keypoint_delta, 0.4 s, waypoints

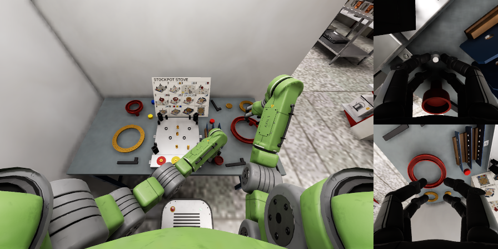R 341 524 401, 9 96 26, -95 0 33, 30, tips 18 -23 146, 18 23 147, -18 23 147, -18 -23 147. L 150 810 308, 0 100 0, 65 0 76, 16, tips 18 15 147, 18 -16 147, -18 -15 146, -18 15 147. Base. Head 0 55. Camera 825, 0 82 57, 100 0 0

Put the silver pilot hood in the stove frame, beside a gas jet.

R500500500504500498496500501t500500501i500500500m500500500r500500500 L500488500490500488510500511t500489495i500514495m500512495r500488495 B500500500
